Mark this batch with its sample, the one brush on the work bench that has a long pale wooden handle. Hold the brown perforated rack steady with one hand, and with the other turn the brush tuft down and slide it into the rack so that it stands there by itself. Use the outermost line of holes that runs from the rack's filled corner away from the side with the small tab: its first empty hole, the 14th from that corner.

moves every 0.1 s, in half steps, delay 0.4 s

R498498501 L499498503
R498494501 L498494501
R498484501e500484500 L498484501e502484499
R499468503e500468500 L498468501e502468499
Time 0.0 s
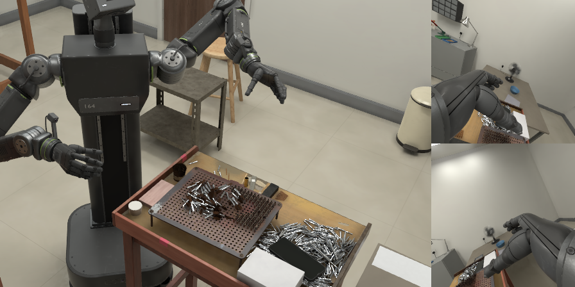C536 R435697503597522514520471407081t513490603i518589604m503590605r489590602l476588586e330731550 L545672555489541410401500512080t513510603i518411604m503411605r489410602l476412586e521655672

R499450503e500452500 L497450504e500452500
R497436504e501442497 L497434504e497440499
R497428504e502438495 L497428504e496436500
R498432501e503440496 L499432503e497438499
R498440501e502442499 L498440501e500442500
R498442501e500444500 L498442501e500442500
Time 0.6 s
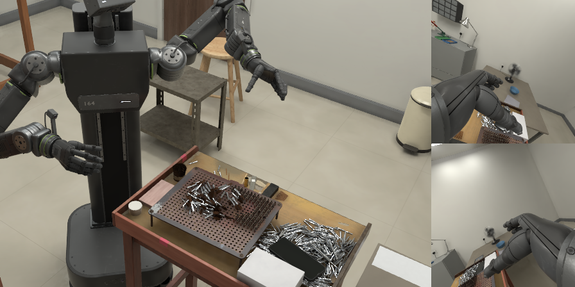C536 R435690503596522514520471407081t513490603i518589604m503590605r489590602l476588586e330725550 L545666555489541410401500512080t513510603i518411604m503411605r489410602l476412586e521648672

R499444503e500444500 L498444501e502446499
R499444503e500446500 L499444503e500446500
R499446503e500446500 L499444503e500448500
R498448501e500448500 L499448503e500448500
R498454501e499450503 L497452504e504452500
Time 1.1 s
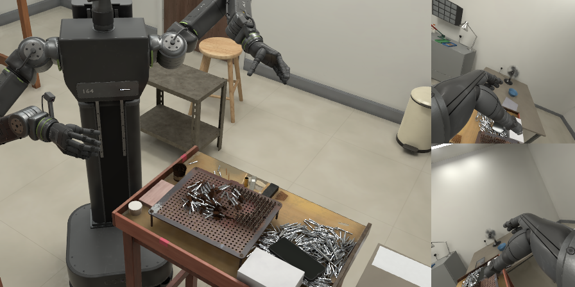C536 R435679503596522514520471407081t513490603i518589604m503590605r489590602l476588586e331713549 L545654555489541410401500512080t513510603i518411604m503411605r489410602l476412586e520636672

R498466501e497458506 L497466504e507460501
hold
L498492501
L498496501
hold
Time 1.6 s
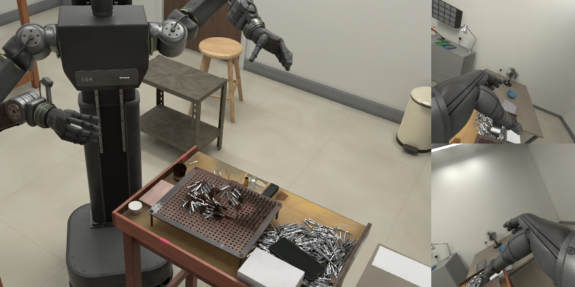C536 R435669503596522514520471407081t513490603i518589604m503590605r489590602l476588586e331702549 L545644555489541410401500512080t513510603i518411604m503411605r489410602l476412586e520626672

hold
R497496504
hold
Lm500503500
Li498500500m500520498r500513501l500504502
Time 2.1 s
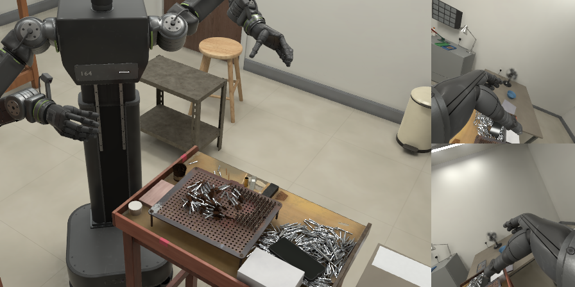C536 R436667503596522514520471407081t513490603i518589604m503590605r489590602l476588586e330701550 L545643555489541410401500512080t513510603i518411604m503411605r489410602l476412586e521625672

Li496500500m501543483r500537494l502524506
Li495500500m502548463r502553471l505549493
Lm501531462r502542456l506551470
Lm501512476r502521463l504531460
hold
Lm500501495l500500489
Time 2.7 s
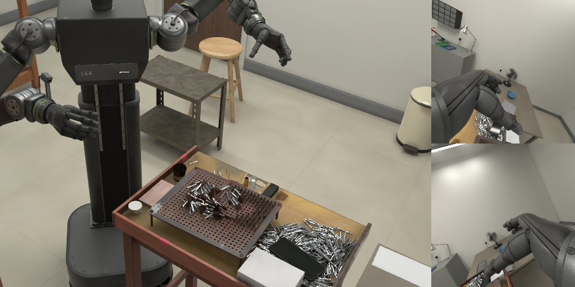C536 R435667503596522514520471407081t513490603i518589604m503590605r489590602l476588586e330701550 L545643555489541410401500512066t513510603i514411604m504451590r489446596l478436591e521625672

R499500503t500501501i500499501m500498500r500498500l500499501 Lt500499501i500502501r500500496l500499496
R502510508496498502500t500507501i500493501m500493500r500493500l500495503 L498512505503504501500t500493501i500507500e505512504
R508526516491498505500t500511501i500488501m500488500r500488500l500491504 L498532513505506502500t500490499i500512493e507528510
R519550528485494510500t500514501i500490500m500488500r500488500l500491504 L498564522511514503500t500488494i500512489e508546520
R530574541479492516500t500513500i500494499m500488500r500488500l501492503 L497592529516520505500i500511487e500542522
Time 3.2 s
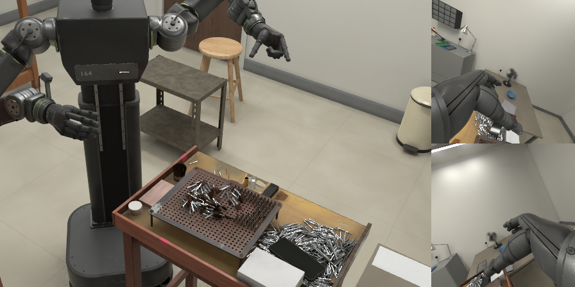C536 R435667503596522514520471407081t513490603i518589604m503589605r489590602l476588586e330701550 L545642555489541410401500512060t513510603i513413605m505463563r491467559l482468552e521625672

R540592551472490519500t500512500i500493499m500488500r500488500l500492502 L496616536522524507500i501510492
R543606556466488522500t500512500i500489500m500488500r500488500l500488501 L495628539524526508500i501510496
R546610557465488523500t500513500i500489500m500488500r500488500l500486501 L494634539527526508500t498504491i501510499
R545614555464486526500i500489500m500495500r500495500l500489500 L494636539529524507500t499500488i501511500
R546612553464486526500t500503500i500495500m500495500r500495500l500495500 L494638539530522505500t500492491i501505500
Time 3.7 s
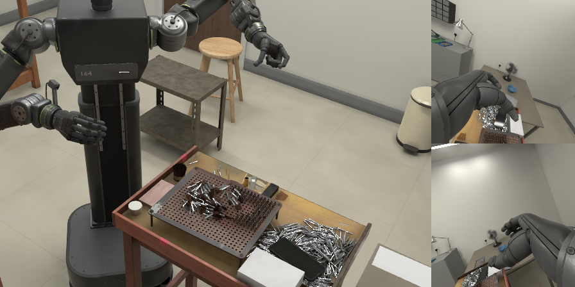C536 R441680510593532515527461412050t513509605i518573605m503570605r490570602l477574591e331704552 L544659559478549416403495523031t513492607i513433592m505463562r491467556l482467550e521631676

R544610549462486527500t500502500i500495500m500496500r500497500l500498500 L495638539533522503500t501489494i501505500
R543606547462486527500t500505499i500497499m500497499 L495638539534518500500t501490497
R541600544462486527500t500500499i500498500m500499500 L495638539536516499500t501491499i500502500
R540598538462486527500t500501500i500499500m500499500 L492638536537514497500t501492500r500500499e546526467
R538594534462486527500t500498500 L492638536539512493500t500496498i501507497m500500499r500499498l501500499e549538465
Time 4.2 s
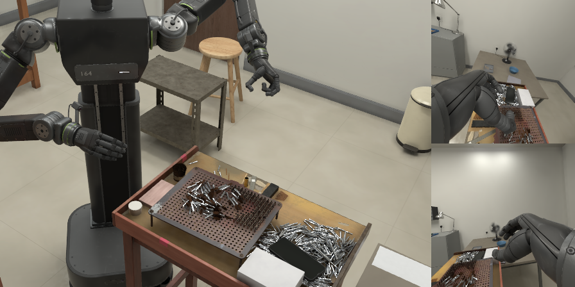C536 R449701519586549512541447425030t513519605i518561606m503561605r490561602l477561592e334710556 L543684566464561430408486536022t513488592i515444592m505463562r491467556l482467550e521628674

R538590530462486527500 L491638534541508488500t500500499i500501500m500500501r500500499l501500500e551556469
R535586524462486527500 L492638531541506483500t500498499i500499500m500500501e552568466
R534582521462486527500 L491638530541504479500t500497500
R532578517462486527500 L490638528541502474500t500496499i500504498m500500499l500500499
R530574514462486527500 L490632523539500471500t500501500i499500500m501500500l500501500
